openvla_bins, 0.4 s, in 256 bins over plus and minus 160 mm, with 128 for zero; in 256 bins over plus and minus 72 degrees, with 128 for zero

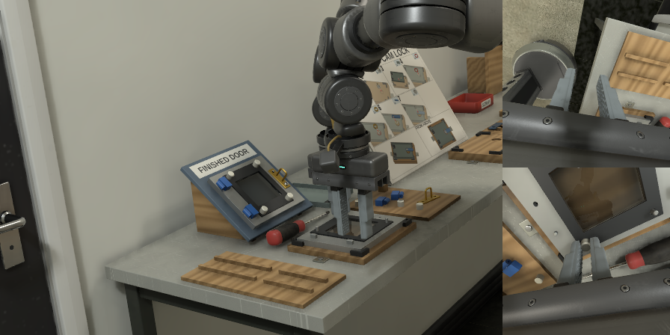R 178 80 1600, 11 96 26, -80 24 -55, 13. L 161 94 1249, 11 96 27, -78 -8 62, 31. Base. Camera 560, -11 -96 -27

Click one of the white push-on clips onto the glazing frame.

127 124 127 128 128 128 1 128 128 128 128 128 128 71 128 128 128
